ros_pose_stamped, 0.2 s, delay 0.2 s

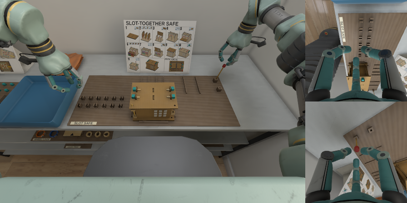R 647 -396 165, 0 0 -100, -50 87 0, 28, tips 0 -22 146, 19 11 146, -19 11 146. L 432 325 204, 0 2 -100, 87 49 1, 29, tips 0 23 146, 19 -11 147, -20 -11 147. Base. Head 0 54. Camera 99 0 560, 58 0 -82, 0 -100 0
right_pose: {position: {x: 0.6466, y: -0.3962, z: 0.1651}, orientation: {x: -0.257, y: 0.966, z: 0.000, w: 0.001}}
right_gripper: {position: 0.0278}
right_thumb: {thumb_x: 0.0000, thumb_y: -0.0221, thumb_z: 0.1464}
right_index: {index_x: 0.0189, index_y: 0.0106, index_z: 0.1463}
right_middle: {middle_x: -0.0189, middle_y: 0.0111, middle_z: 0.1463}
left_pose: {position: {x: 0.4318, y: 0.3246, z: 0.2039}, orientation: {x: -0.507, y: -0.862, z: -0.007, w: 0.003}}
left_gripper: {position: 0.0293}
left_thumb: {thumb_x: 0.0000, thumb_y: 0.0226, thumb_z: 0.1464}
left_index: {index_x: 0.0194, index_y: -0.0113, index_z: 0.1468}
left_middle: {middle_x: -0.0198, middle_y: -0.0114, middle_z: 0.1468}
base: {forward: 0.0000, left: 0.0000, turn_left: 0.000}
head: {pan: -0.001, tilt: 0.951}

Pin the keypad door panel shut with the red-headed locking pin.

right_pose: {position: {x: 0.6444, y: -0.3952, z: 0.1469}, orientation: {x: -0.257, y: 0.966, z: -0.003, w: 0.009}}
right_thumb: {thumb_x: 0.0000, thumb_y: -0.0222, thumb_z: 0.1464}
right_index: {index_x: 0.0183, index_y: 0.0108, index_z: 0.1464}
right_middle: {middle_x: -0.0187, middle_y: 0.0112, middle_z: 0.1463}
left_pose: {position: {x: 0.4318, y: 0.3245, z: 0.2038}, orientation: {x: -0.507, y: -0.862, z: -0.007, w: 0.003}}
left_gripper: {position: 0.0290}
left_thumb: {thumb_x: 0.0000, thumb_y: 0.0226, thumb_z: 0.1461}
left_index: {index_x: 0.0193, index_y: -0.0112, index_z: 0.1468}
left_middle: {middle_x: -0.0197, middle_y: -0.0113, middle_z: 0.1469}
base: {forward: 0.0000, left: -0.0001, turn_left: 0.000}
